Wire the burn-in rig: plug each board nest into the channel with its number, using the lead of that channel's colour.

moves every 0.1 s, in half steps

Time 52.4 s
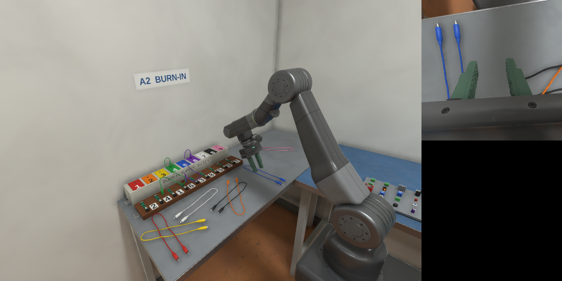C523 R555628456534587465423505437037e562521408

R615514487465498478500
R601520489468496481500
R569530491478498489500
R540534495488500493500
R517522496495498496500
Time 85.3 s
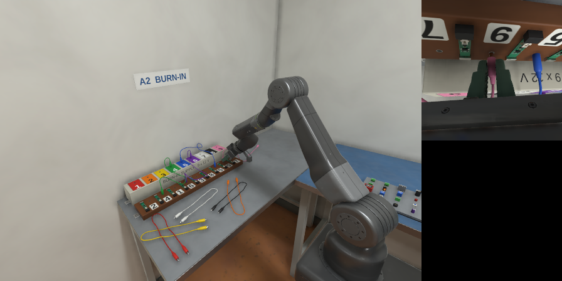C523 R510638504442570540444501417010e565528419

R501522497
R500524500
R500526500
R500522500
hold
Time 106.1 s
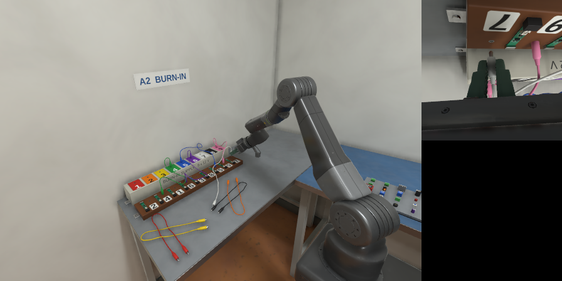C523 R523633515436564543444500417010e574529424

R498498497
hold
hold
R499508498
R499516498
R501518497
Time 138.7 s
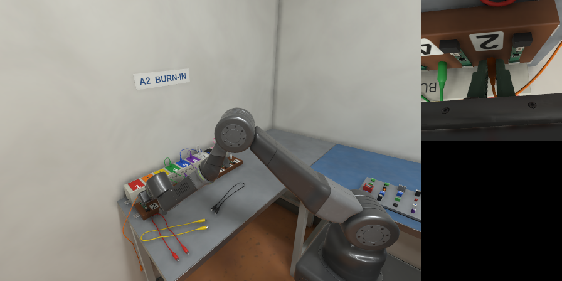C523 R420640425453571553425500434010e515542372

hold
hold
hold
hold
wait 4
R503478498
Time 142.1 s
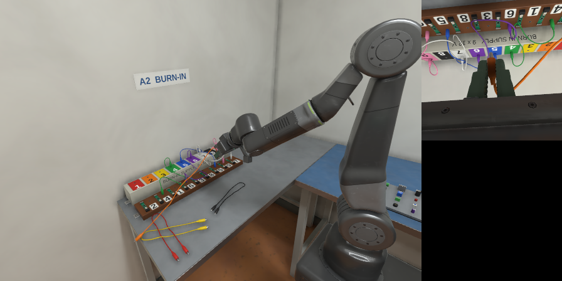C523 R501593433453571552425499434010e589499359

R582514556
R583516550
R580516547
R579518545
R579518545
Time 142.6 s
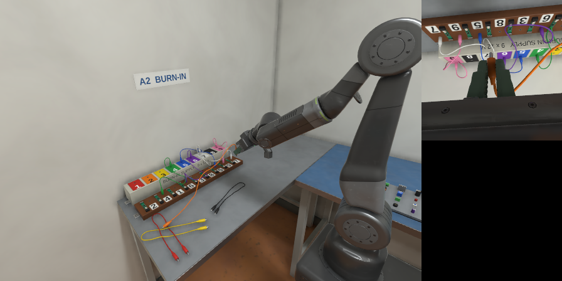C523 R525598448453570553425499434010e593499359

R578518546
R579520545
R579520545
R569516540
R553512532
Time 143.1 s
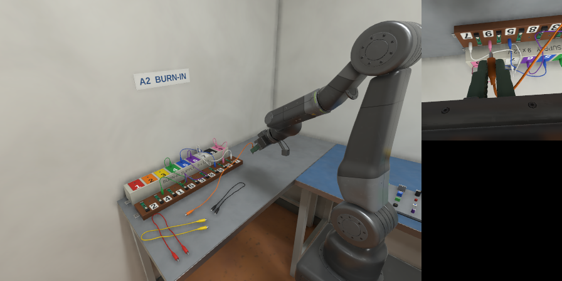C523 R544603460453571553425499434010e594499363

R530508516
R511504505
hold
R499498498
hold
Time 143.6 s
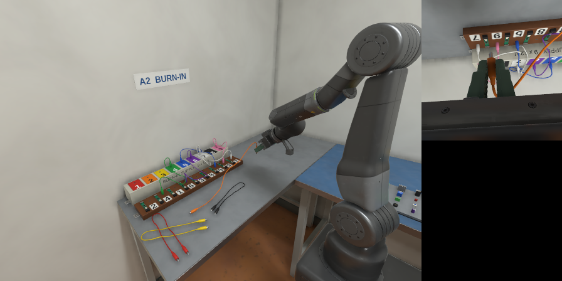C523 R550604463453571553425499434010e594499365

hold
hold
R476498497497500495500
R447496493492500491500
R416492490487500487500
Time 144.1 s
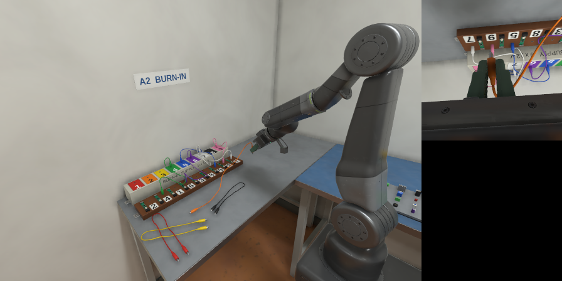C523 R542604462457575549425500434010e592499366

R399490487483500485500
R392490487483500485500
R391488485483500485500
R391490482483500485500
R390494478484500487500
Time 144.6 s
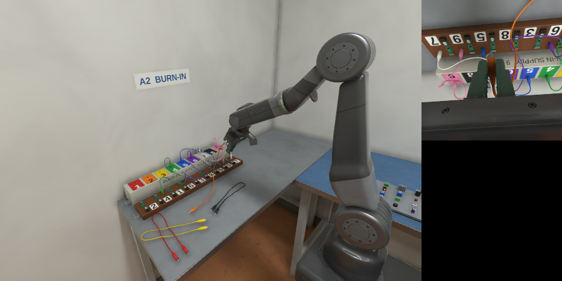C523 R512601458469588536425501434010e579502372

R392500470485500489500
R395506460489500491500
R398510451494500495500
R403516443
R407520438498500501500
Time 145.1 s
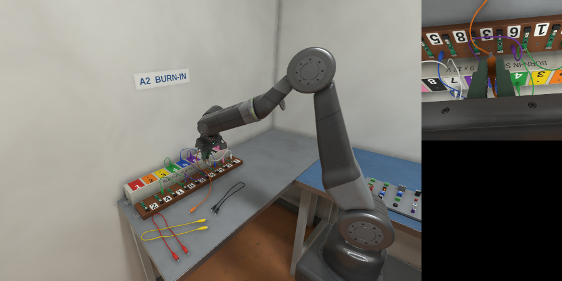C523 R484604446476592530424501435010e562507375

R409522438
R409522438
R407522438
R407522438501498502500
R406524443503498505500
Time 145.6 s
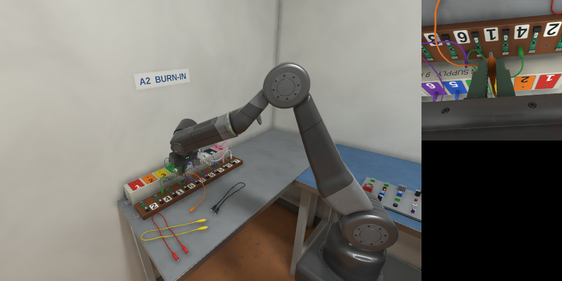C523 R460610430475592530425501434010e546514372

R402528456508500509500
R398534468515500514500
R398540485521500520500
R401544500527500525500
R410550510530498526500
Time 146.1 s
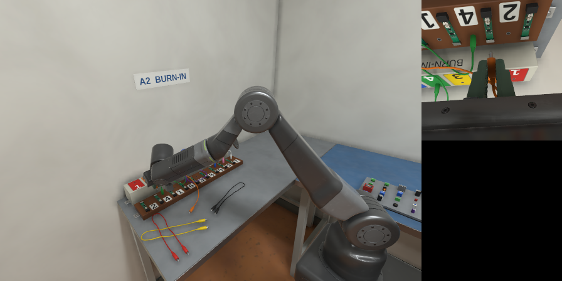C523 R429622424462580546424501435010e527527368

R425556510526498524500
R453556506516498516500
R478546503507498510500
R495524503
R503508501
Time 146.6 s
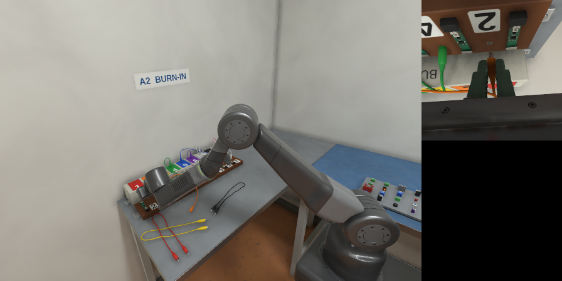C523 R420634425454571553425500434010e517539371

hold
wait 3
R502496503
hold
hold
hold
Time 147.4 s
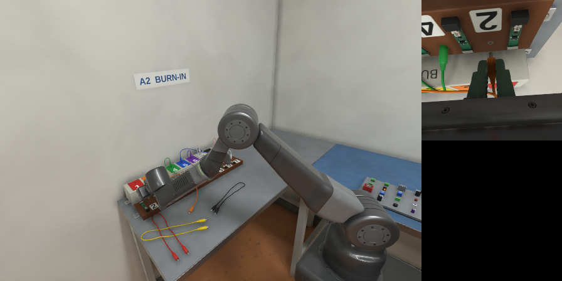C523 R420634425454571553425500434010e517539371

R503506501504500502500
R504516499506500505500
R503518498
R504514499
R503510501
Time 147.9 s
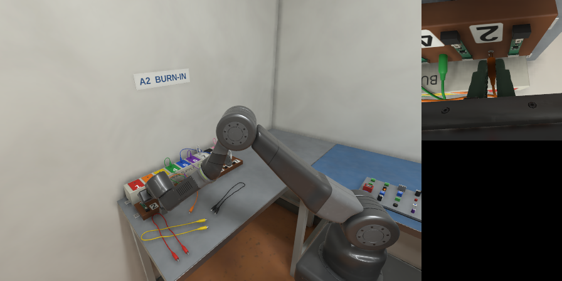C523 R420637425452568555425500434010e516540372

R503510501
R503516501
R503520501500500500500
R503524501
R504530502
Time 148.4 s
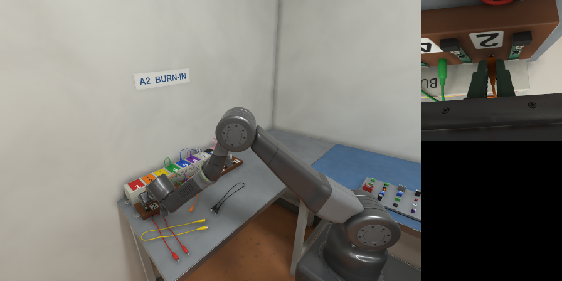C523 R420639425451567556425500434010e515542373

hold
hold
R503512501
R503504501
R503500501
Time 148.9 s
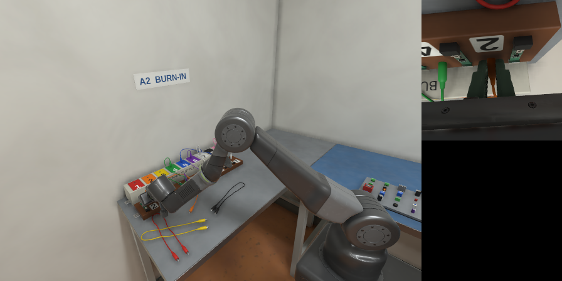C523 R420640425451567556425500434010e515542373

R503496501
hold
hold
R504496499500500500510
R504498499500500500518
hold
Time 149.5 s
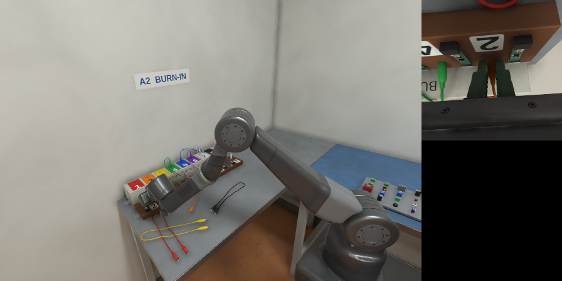C523 R420640425452568555425500434016e515542373

hold
R503498501
R503494498
R514476485
R530456472497502499509
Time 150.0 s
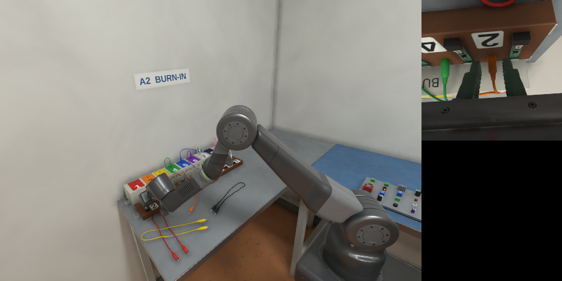C523 R422637423452568555425500434037e517540372

R548446465485508496500
R561452465472514490500
R559474477461520485500
R553498488456524482500
R549510493455526480500
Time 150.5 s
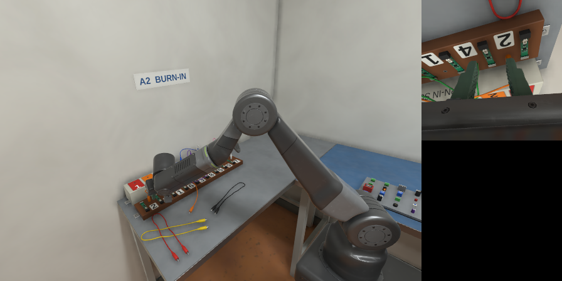C523 R436630417469587537414491449037e526528367

R552506494454528478500
R553504496451530478500
R553502493451532478500
R554502494452534482500
R554500494450534488500
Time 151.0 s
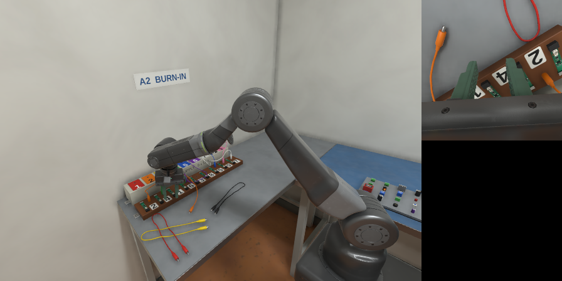C523 R449631416490599505403491477037e527529374

R553500496448534492500
R550498495449536496500
R548498496451536499500
R547496497451534502500
R545498496450532501500
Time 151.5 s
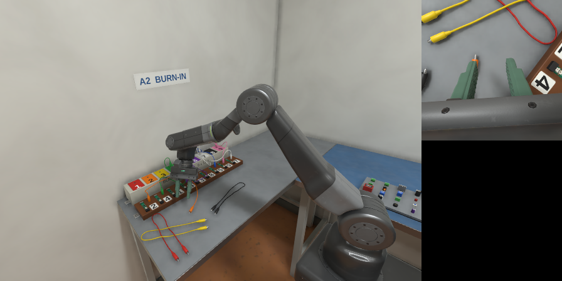C523 R463631414485590458402492518037e533529387

R544504497451528499500
R532520497463522499500
R522532500476514497500
R511526498487506499500
hold
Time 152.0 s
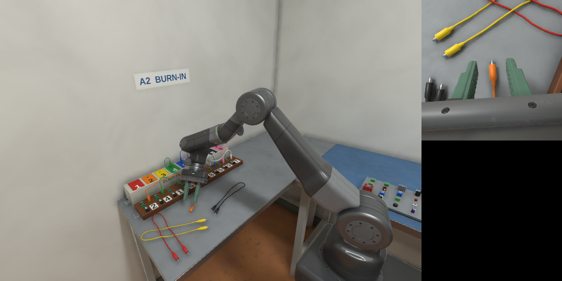C523 R469636414479576439406500533037e534533397

hold
R503498501
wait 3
R502500499
hold
hold
R502498499
hold
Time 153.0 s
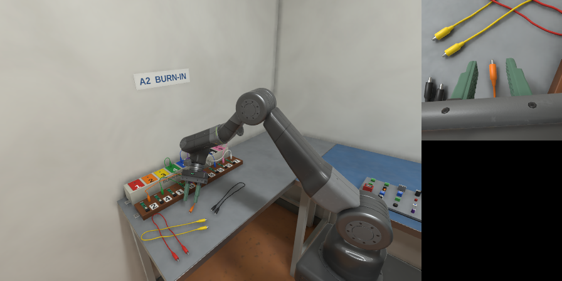C523 R469636414479577439405500533037e534533398

R502504499500500500485
R502518499
R502532499
R502538499
R502536499
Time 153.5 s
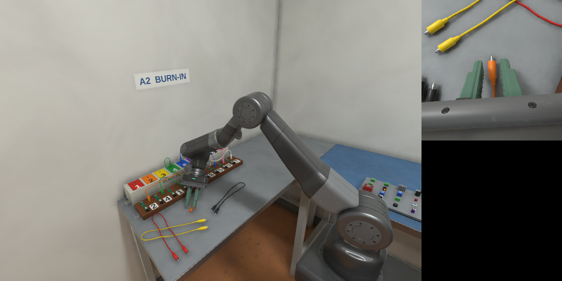C523 R469644413479577439405500533022e532536399

R502530499
R502522499
R502510499
R502502499500500500478
hold
hold
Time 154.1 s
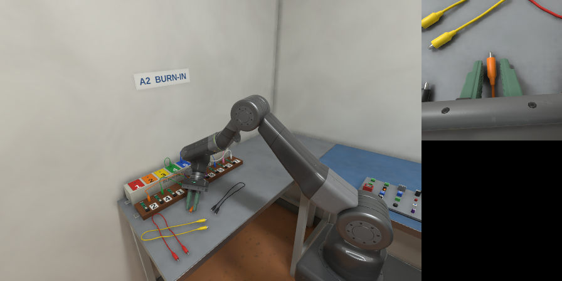C523 R469647413479576439405500533022e530539400

hold
hold
R502502499
hold
hold
R500474500506500501500
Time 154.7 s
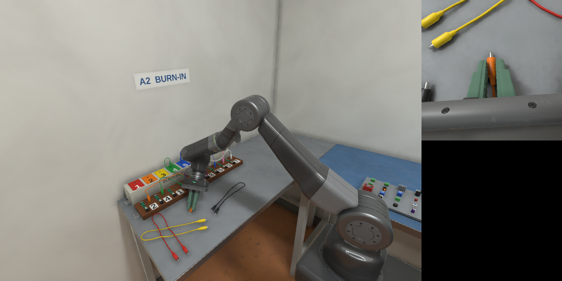C523 R469647414479577439405500533011e530539400

R496442505509498503500
R489408512522494507500
R480392521534490511500
R475386527543486514500
R471386532551484514500
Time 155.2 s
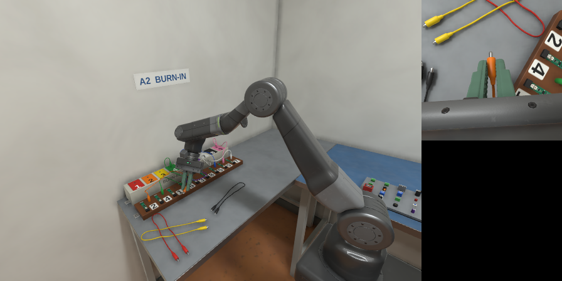C523 R464621419476589462404483522011e539525390

R468386534552484513500
R466390535554484512500
R456408542557482509500
R445430547561480507500
R429468556561480504500
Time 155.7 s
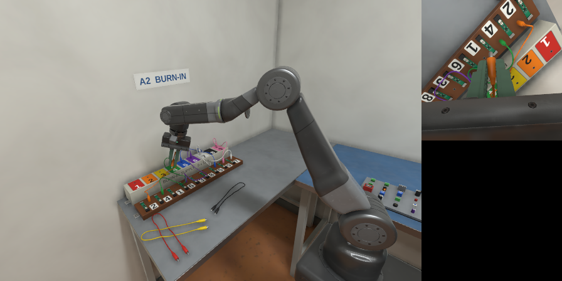C523 R451596431470595507405471491011e544517377

R417500559560482503500
R406528562559482501500
R404544561556484500500
R405554563555486499500
R407556559555486496500
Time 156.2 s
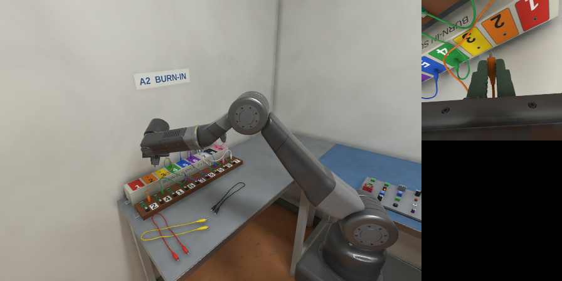C523 R427604446468582546407482466011e525532377

R415560553550486495500
R428564547543490495500
R454562532529494497500
R479556515516496499500
R497534507
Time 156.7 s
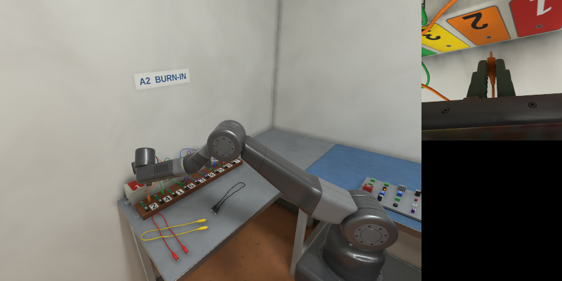C523 R410620456466564569410500456011e510553380

hold
hold
hold
hold
hold
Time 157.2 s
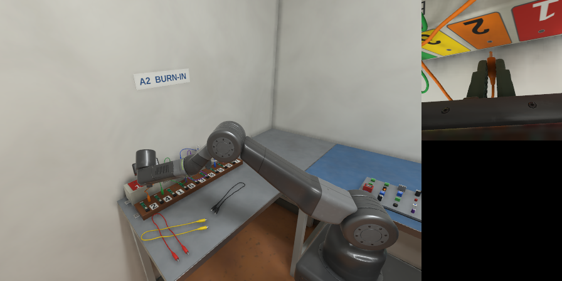C523 R411621456466564568410500456011e510554381

hold
hold
hold
hold
R501508502502500499500
R501516502
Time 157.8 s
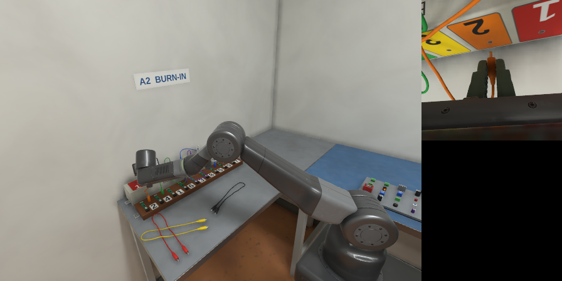C523 R411621456466564568410500456011e509554381

R501518502
R503512501
R503510501
R502510499
R502516499
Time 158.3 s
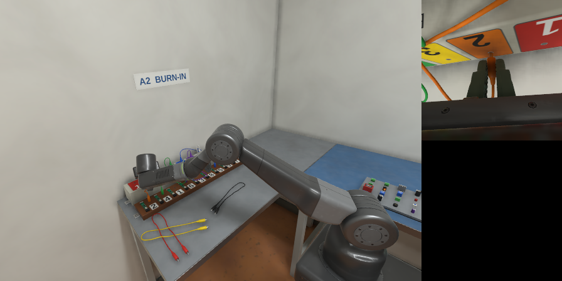C523 R410625457466564569410500456011e508556381

R502522499
R503526501
R503528501
R503524501
hold
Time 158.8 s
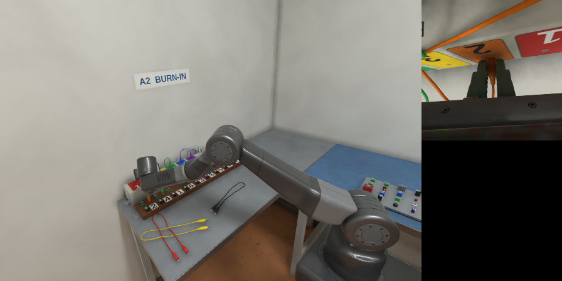C523 R411627456466563570410500456011e508557382

R501512502
R503506501
R503500501
R503496501
hold
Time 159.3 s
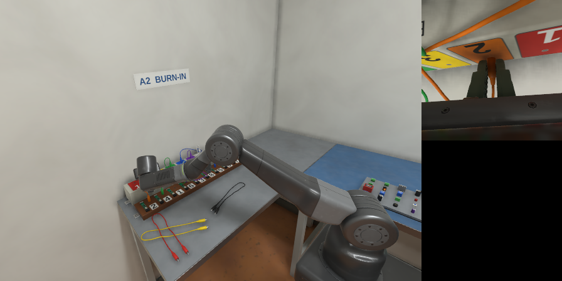C523 R411627456466564569410501456011e508557382

hold
R502498499501500502510
R502498499501500502517
R502498499500500500500
hold
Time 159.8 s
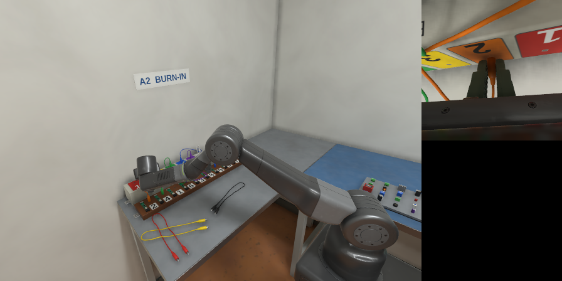C523 R410627456466564569410500456014e508557382

hold
R503494498
R512476482
R526458463497502502540
R549452445485504506540
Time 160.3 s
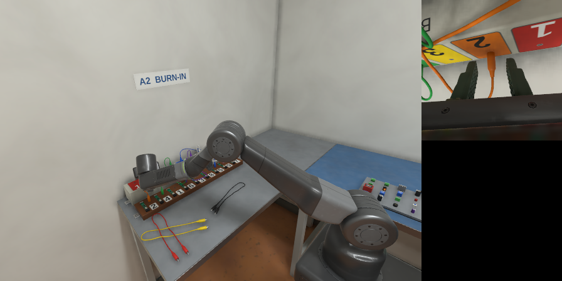C523 R413623452466564569410499456048e511551379

R573462436469508511521
R589486442455514516500
R594510453445516518500
R597520461439518517500
R597518461437520514500
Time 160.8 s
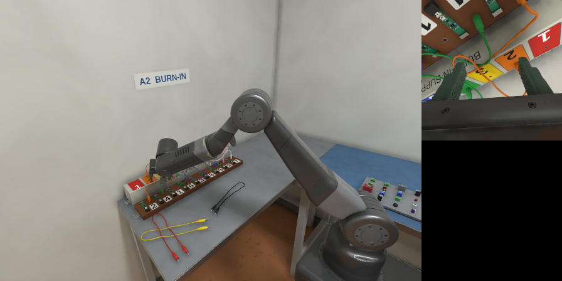C523 R435621438462583542408471474069e528528376

R597518458437522511500
R597518458436524510500
R597516458437524507500
R594514457437522504500
R594512457437522500500
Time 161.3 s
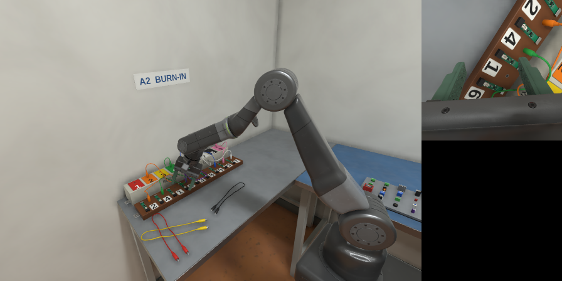C523 R461626427459591499410460515069e544517380

R596512456436522498500
R596510456436522495500
R596510459437520492500
R594514460437518490500
R589520464442518489500
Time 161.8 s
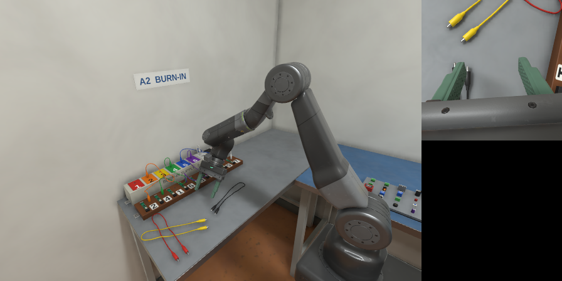C523 R487629415459580456415484550069e554516390

R564530473457512490500
R538538484475506495500
R516528492489502498500
R508508497
hold
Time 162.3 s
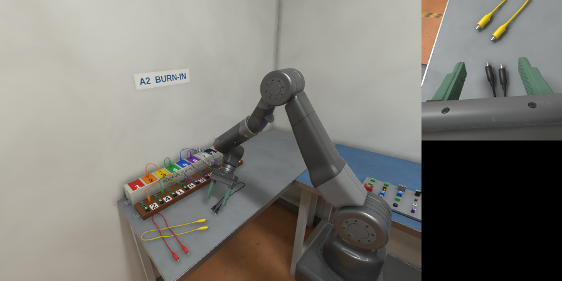C523 R496636411459571442418500558069e553520398

hold
R500500500500500500460
R500500500500500500460
R502498499500500500460
R502498499
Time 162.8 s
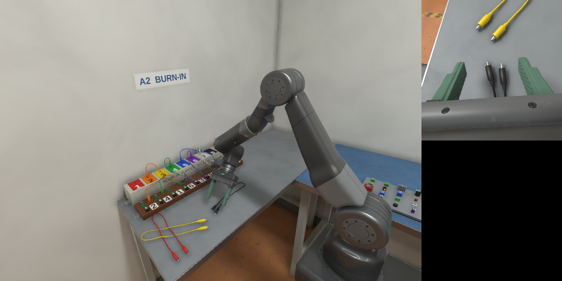C523 R496636411459571442418500558069e553520398

hold
R502500499500500500464
hold
hold
hold
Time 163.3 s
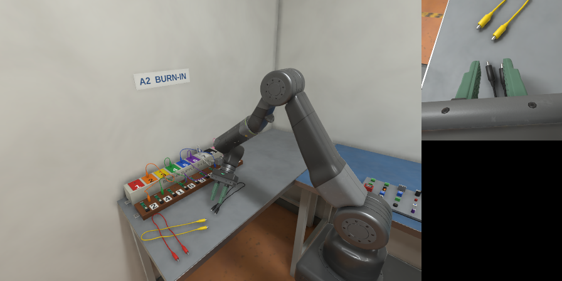C523 R496636411459571442418500558024e553520398

hold
R501500497500498500500
R497508485500490500500
R495518475500482500500
R495528472500480500500
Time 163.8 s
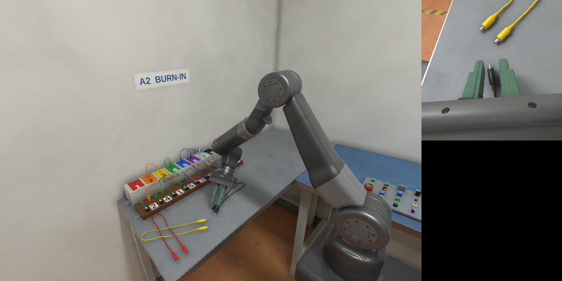C523 R495638408464571440414500552019e550521398

R495534475500482500500
R497536485500490500500
R501532494
R503520498
R502506499
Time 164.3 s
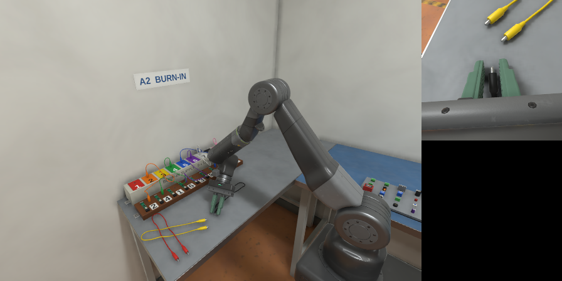C523 R495647405469571437410500544019e544527400

hold
R502498499500500500481
hold
hold
hold
hold
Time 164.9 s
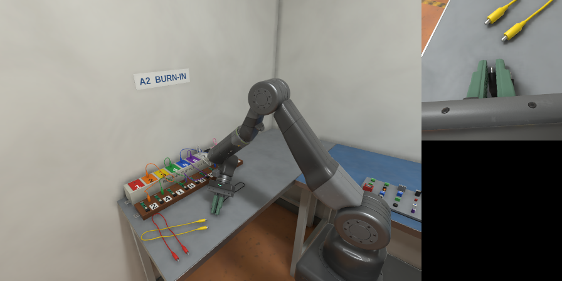C523 R495647405469571437410500544010e544527400

hold
hold
hold
R508486497
R516476492
R529482485
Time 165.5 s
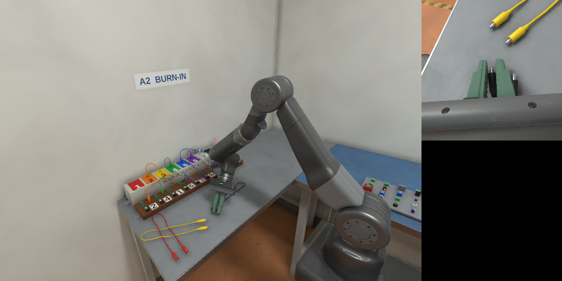C523 R497644404469571437410500544010e546525399

R536496482
R528510488
R514520493500500500516
R505516497
R503504498
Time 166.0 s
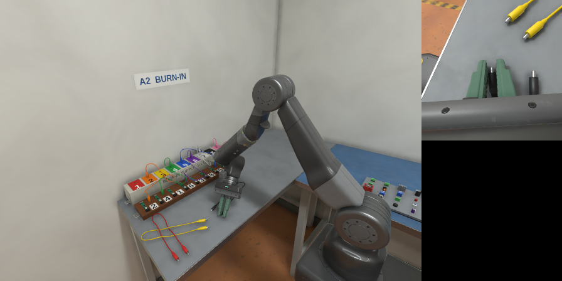C523 R502647402469571437410500544023e547524400

hold
R502496499
R502484499
R501468502
R506460508
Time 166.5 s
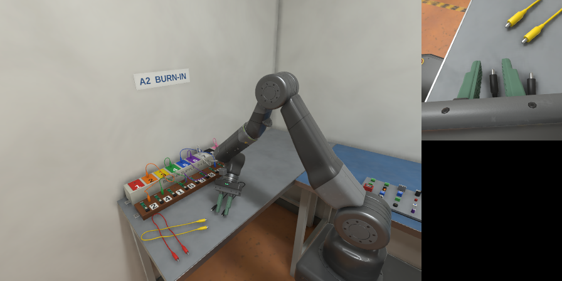C523 R502642402469571437410500544026e549522398

R511462517500500500511
R512468521
R511476519
R505488511
R504496502
